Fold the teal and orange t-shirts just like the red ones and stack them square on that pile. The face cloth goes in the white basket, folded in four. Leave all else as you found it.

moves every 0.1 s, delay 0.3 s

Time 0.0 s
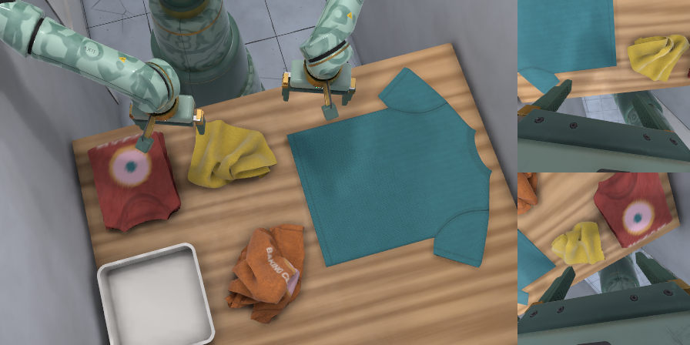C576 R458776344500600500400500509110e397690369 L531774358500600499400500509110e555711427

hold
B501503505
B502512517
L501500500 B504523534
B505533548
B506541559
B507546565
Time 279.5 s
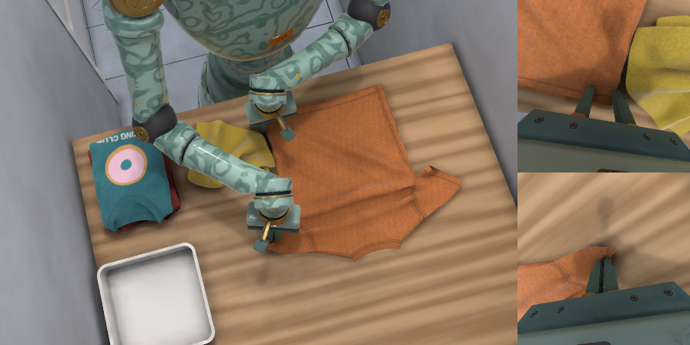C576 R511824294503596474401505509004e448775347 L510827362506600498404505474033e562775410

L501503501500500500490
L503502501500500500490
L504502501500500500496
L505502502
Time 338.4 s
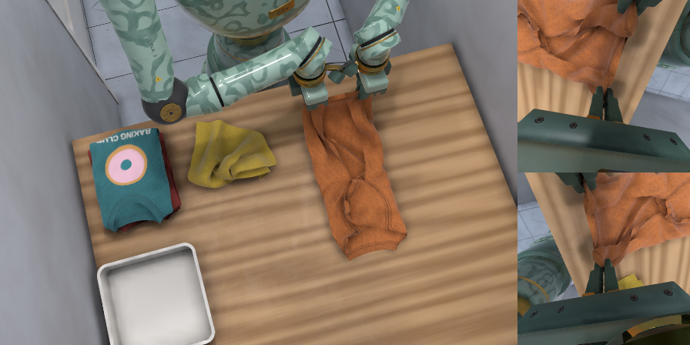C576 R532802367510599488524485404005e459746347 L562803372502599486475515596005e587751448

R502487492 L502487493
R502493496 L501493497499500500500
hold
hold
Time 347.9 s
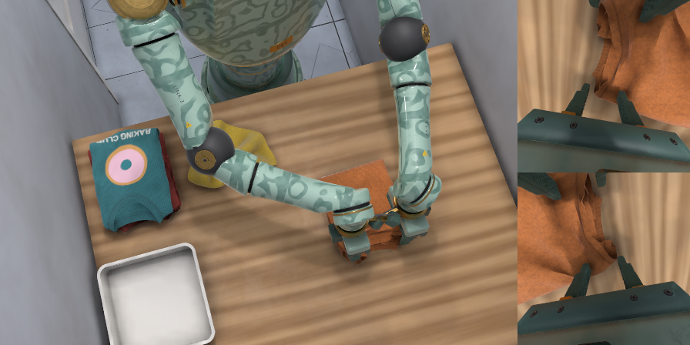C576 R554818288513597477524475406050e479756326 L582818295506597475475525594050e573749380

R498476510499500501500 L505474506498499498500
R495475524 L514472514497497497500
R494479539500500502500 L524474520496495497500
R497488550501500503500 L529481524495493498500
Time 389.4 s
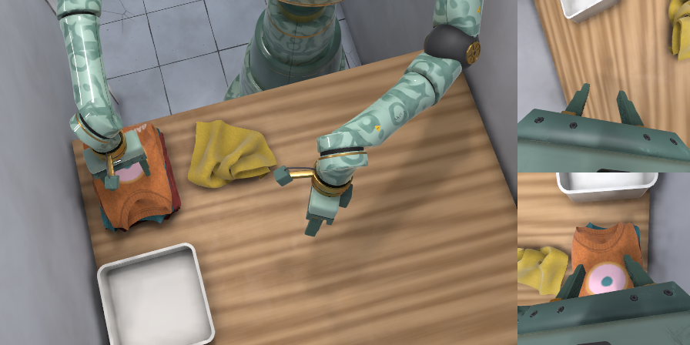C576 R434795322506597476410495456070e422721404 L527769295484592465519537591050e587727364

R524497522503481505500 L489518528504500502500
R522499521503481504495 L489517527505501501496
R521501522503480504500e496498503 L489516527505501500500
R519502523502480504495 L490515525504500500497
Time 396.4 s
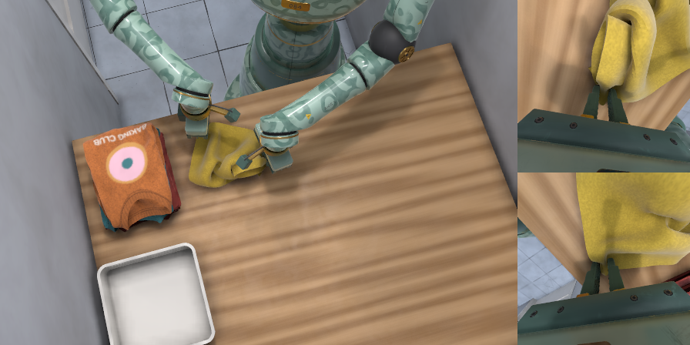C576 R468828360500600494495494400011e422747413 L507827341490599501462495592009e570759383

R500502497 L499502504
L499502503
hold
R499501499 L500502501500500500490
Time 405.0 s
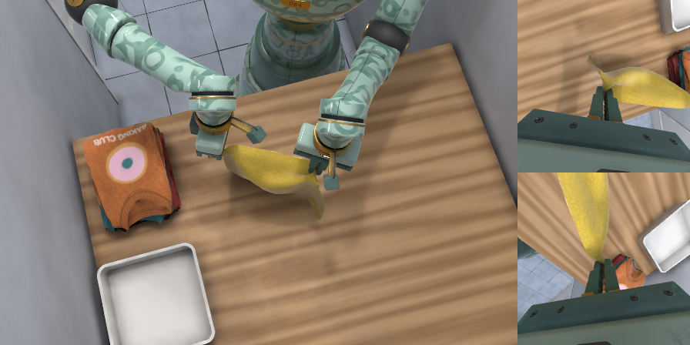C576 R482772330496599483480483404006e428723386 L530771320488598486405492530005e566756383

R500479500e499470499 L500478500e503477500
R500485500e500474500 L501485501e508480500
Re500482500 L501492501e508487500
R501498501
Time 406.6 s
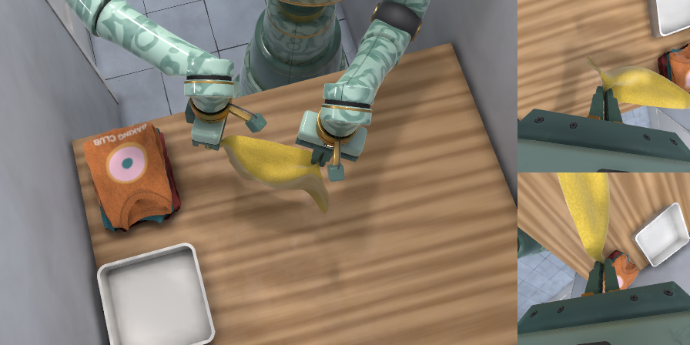C576 R482758330496599483480483404006e427700385 L530758320488598486405493529005e567740383

hold
hold
hold
hold
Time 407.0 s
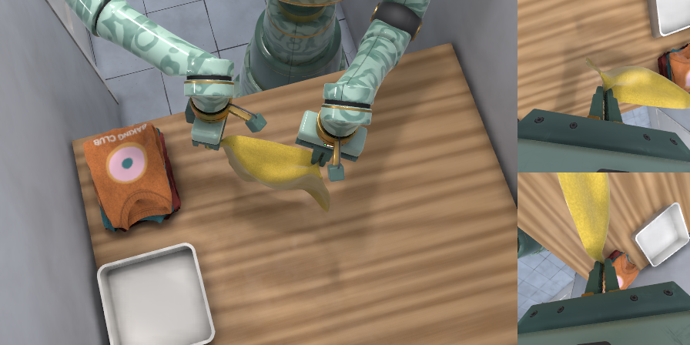C576 R482758330496599484480483404006e427700385 L530758320488598486405493529005e567740383

B501497506
B503492519
L499500500 B505485534
B507478548
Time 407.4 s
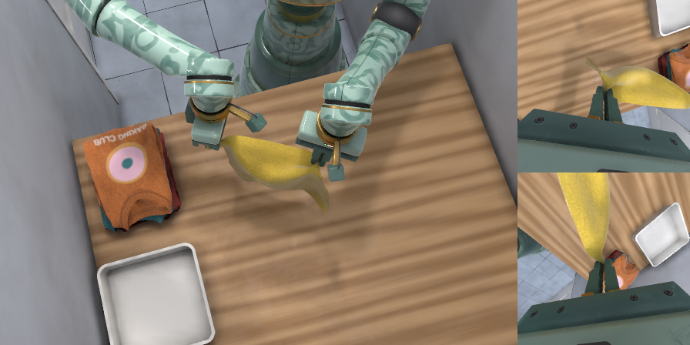C576 R482758330496599483480483404006e427700385 L530758320488598485405493529005e567740383

B510473561
B512470569
B512468573
B512467576
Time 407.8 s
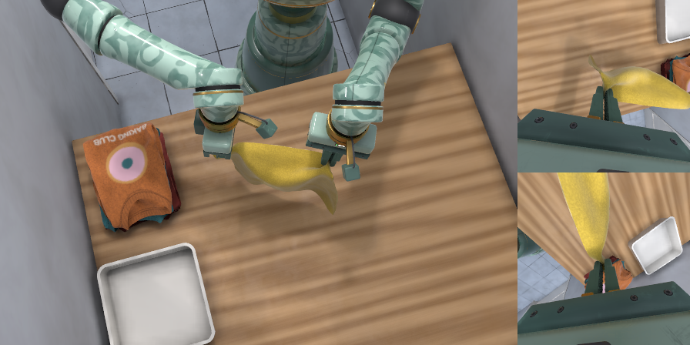C576 R487758325498599483490483402006e427700375 L536758320489598484402492519005e566740386

B512469571
B511471564
B509475554
B506482541
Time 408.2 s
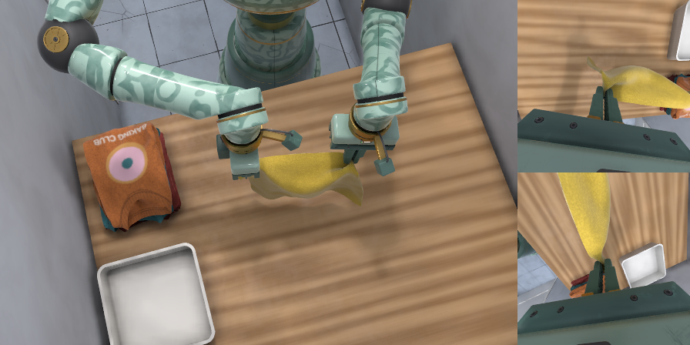C576 R498758316502599483511483402006e429700353 L547758321493598482400493498005e563740393

B504489526
hold
hold
hold
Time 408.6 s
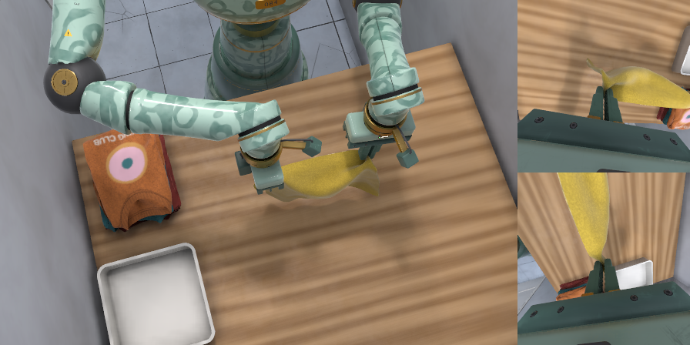C576 R506758311504599484525483405006e433700336 L554758323496598482402493484005e559740397

hold
hold
hold
hold
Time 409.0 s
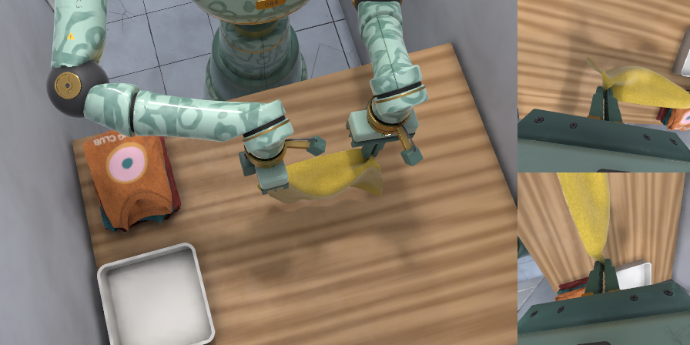C576 R507758311504599483526483405006e434700334 L555758324496598482402493483005e559740397

hold
hold
hold
hold
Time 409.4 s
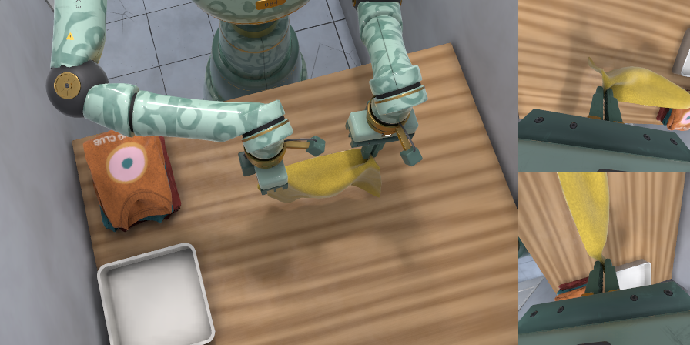C576 R507758311504599483526483405006e434700334 L555758324496598482402493483005e559740397

hold
hold
hold
hold
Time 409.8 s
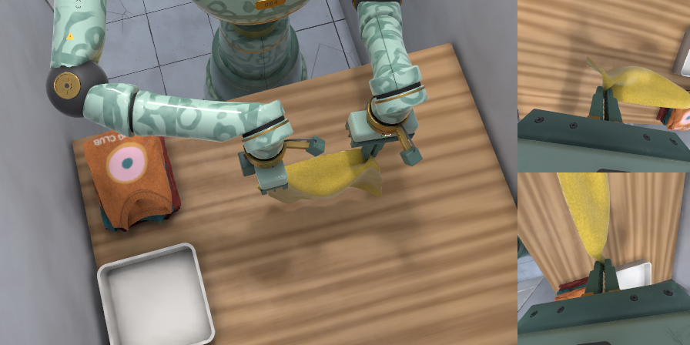C576 R507758311504599484526483405006e434700334 L555758324496598482402493483005e559740397

hold
hold
hold
R500500500 L500500500
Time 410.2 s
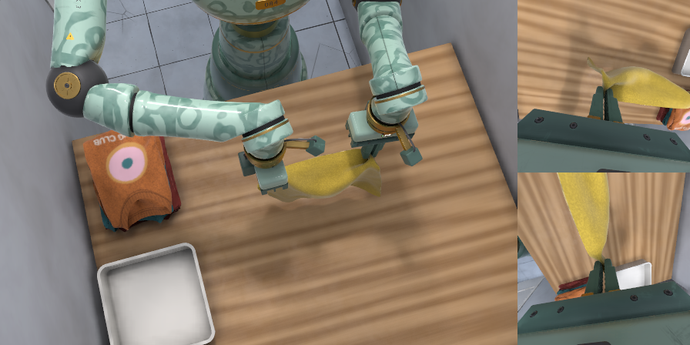C576 R507758311504599484526483405006e434700334 L555758324496598482402493483005e559740397

R499505498499500500500 L501505499499500500500
R498511495497500499500 L503511498497501500500
R498519494495500498500 L504519498495501499500
R498524495494501498500 L503524499493502499500
R497527500494501498500 L501527502493501499500
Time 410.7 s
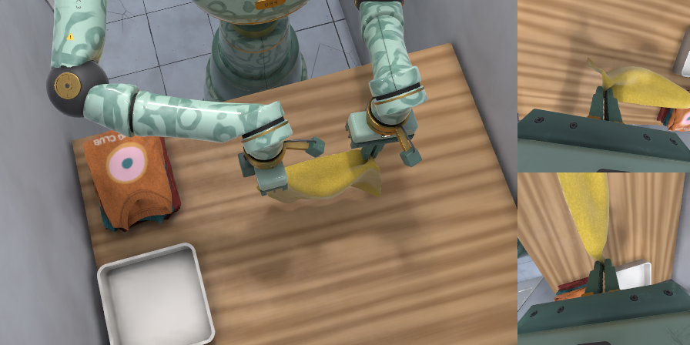C576 R507759310504598483526483405006e434700335 L555759323496598481402493483005e560740397

R497526505494500498500 L499527506494500499500
R496523511495500498500 L497523511494500499500
R495518515496500499500 L496518516495500499500
R494514521496500499500 L494514522496500499500
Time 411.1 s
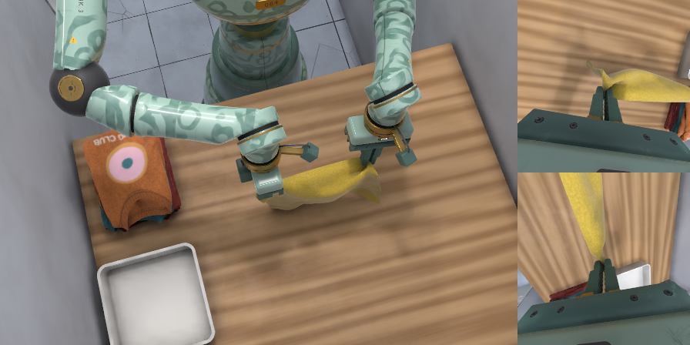C576 R506769309506597475524474406006e432706337 L556769323497596473401493486005e569743404

R493511525496500499500 L493511526496499499500
R492510527496500499500 L493510527497499499500
R492511527497500499500 L493511527497500499500
R493511525497500499500 L493511526497500499500
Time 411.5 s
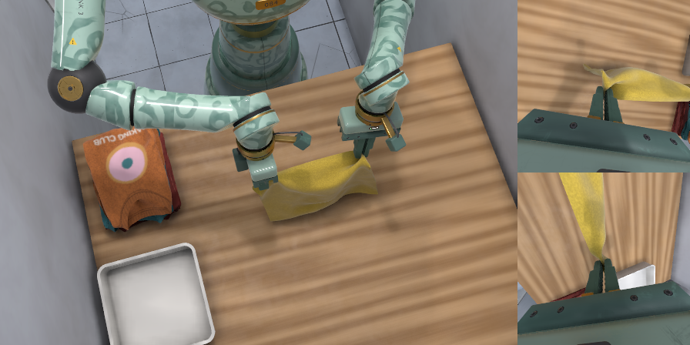C576 R504777315508595469524468408006e429712341 L554777330498594466401493486005e572747414

R493511525497500500500 L493511525497500499500
R493511525497500500500 L494511524498499499500
R493512524497500499500 L494512524498499499500e507500525
R493514523 L493513524498500499500
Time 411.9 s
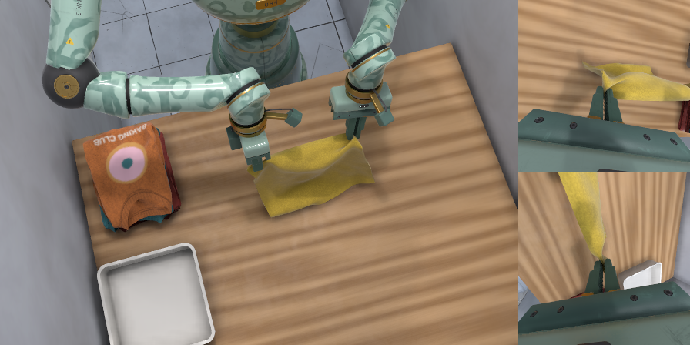C576 R501781326510593465523463410006e425716344 L551781341499592462401494486005e574749427

R493515523498500500500 L493514523498500499500
R493516523498500500500 L494515523498500500500
R494515523498500500500 L495516523498500500500
R493515523 L494516523
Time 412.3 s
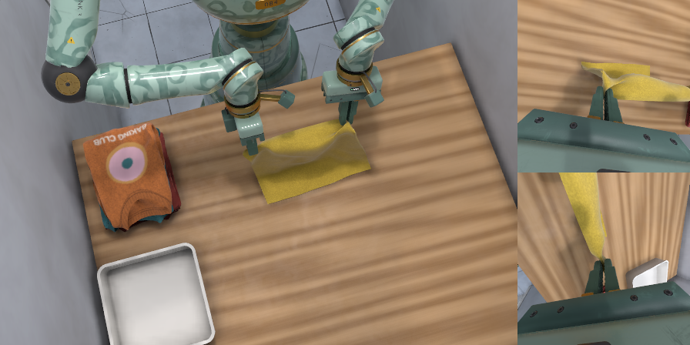C576 R499787336510592462523460411006e422721349 L548786351500591459401494486005e576750438

R494515522499500500500 L494515522499499499500
R494513518 L494512518
R496509513 L496509514
R498505507 L498505508
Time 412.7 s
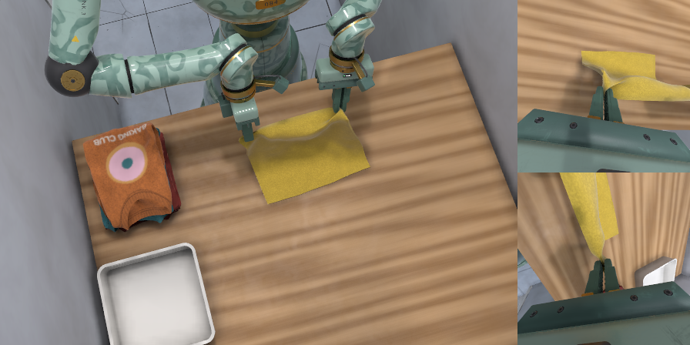C576 R496793346510591460523458412006e421726354 L546793360500590457401494487005e578749447

hold
hold
L500500499500500500500
hold
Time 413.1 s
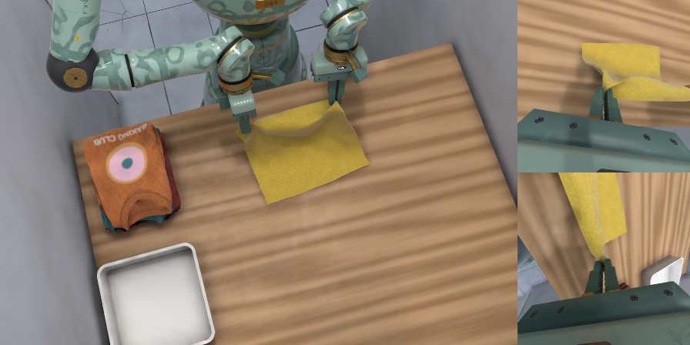C576 R495796350510591459523458412006e421729357 L545796365501590457401495486005e578748453

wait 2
R501501497501499500500 L502500499501500501500
R503503493503499501500 L504502496503499501500
R506506487505498502500 L507505493506498502500
R508507484507498502500e511491487 L508508491507498503500
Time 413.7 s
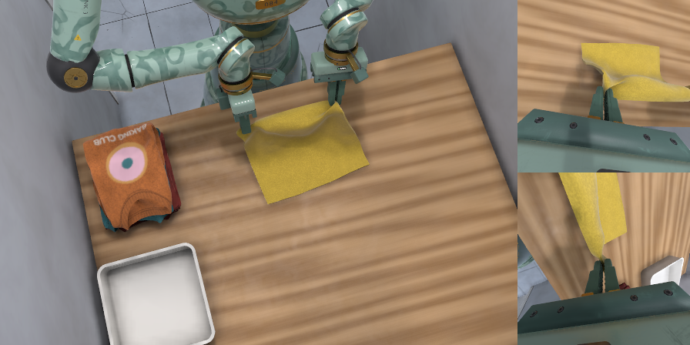C576 R495796350510591459523458412006e421729357 L545797365501590457401495486005e579748453

R508508483507498503500 L509508490507498503500
R508509484507497503500 L509509490508498503500
R507510484507497503500 L509509490508498503500
R507510484507498502500 L508510489508498502500
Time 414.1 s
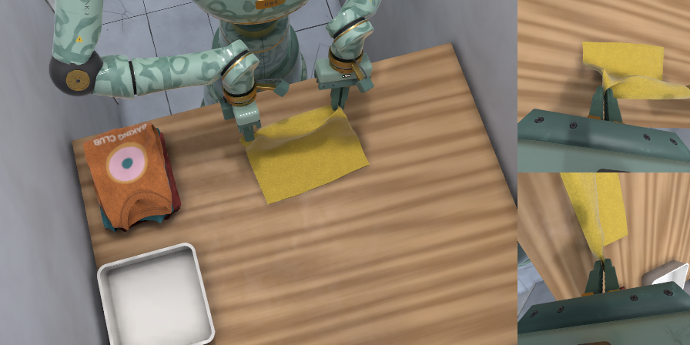C576 R497799346510593465526464410006e423727354 L547798362499593463402493484005e578749448

R507511483507498502500 L508511489507498502500
R507512484507497503500 L508512489507497502500
R506512485507497503500 L509513489507497502500
R505513486507498503500 L508513489507498502500
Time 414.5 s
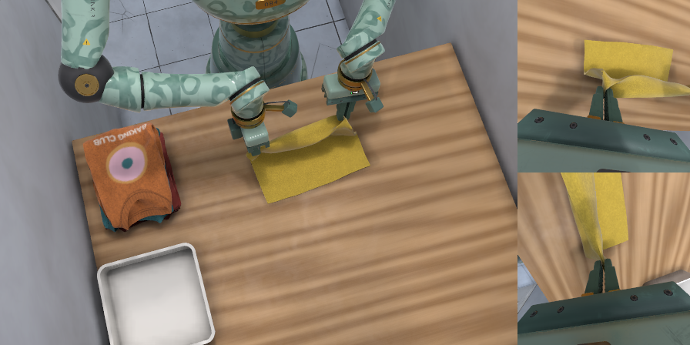C576 R500803339507597475530474408006e429724350 L550802357496596473402490481005e577750441

R505514487507499502500 L507514490507498502500
R504515487506499502500 L507516491507498502500
R503516488506499502500 L507517492507499501500
R503517490506500502500 L506517493507499501500
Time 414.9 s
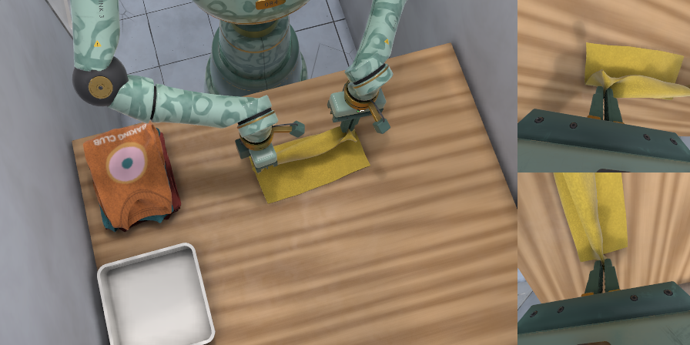C576 R503809333504599486534485407006e435724348 L553808352493598483403489477005e576750432

R502515492505500502500 L505515495505499501500
R501511495503500501500 L504512497503499500500
R499506497501500501500 L503506499502500500500
hold
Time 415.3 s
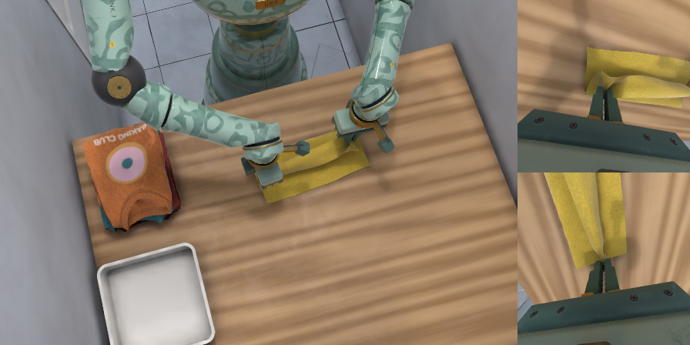C576 R505814329503600494536494407006e443725349 L555814349491599491404489475005e574749423

hold
L501501502
R498500500 L501500502
R498497501 L500497504501499499500
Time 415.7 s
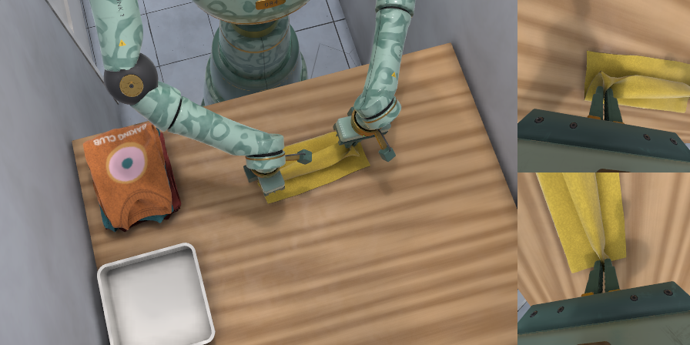C576 R506818327501600499535498407006e447726350 L556818347489599495404488474005e574748420

R497494503500500501500 L499493507502499499500
R496490505501500501500 L497488511504499499500
R495487508 L495485515505499500500e501501506
R495486510501500502500 L494485517506499500500e500502507
R495487511 L493488518506498500500
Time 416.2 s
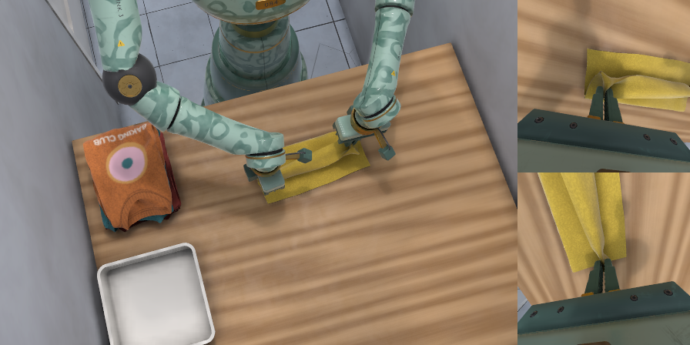C576 R506817327501600498535498407006e446726349 L555816348489599496404489473005e574748421

R495487512 L492490520506498501500
R493488513 L491491521507498501500
R493492514 L490495521508498501500
R494497512501500501500 L491499519508498501500
